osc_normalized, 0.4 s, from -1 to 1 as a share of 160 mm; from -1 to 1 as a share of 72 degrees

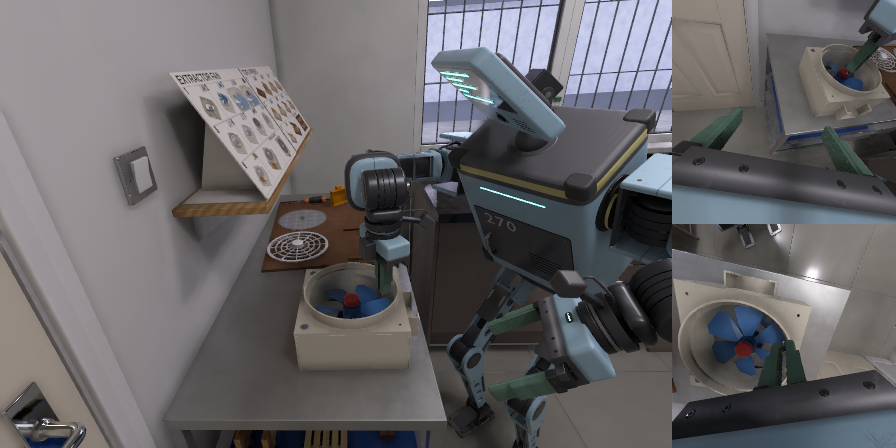R 557 3 192, -1 0 -100, 14 99 -1, 8. L 551 259 219, 47 -61 -64, -79 -62 1, 110. Base. Camera 910 456 606, -44 -79 -43, -86 51 -6

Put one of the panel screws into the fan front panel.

[-0.104, 0.187, -0.256, 0.001, -0.001, 0.151, 1.00, 0.000, 0.000, 0.000, 0.000, 0.000, 0.000, -1.00, 0.000, 0.000, 0.000]
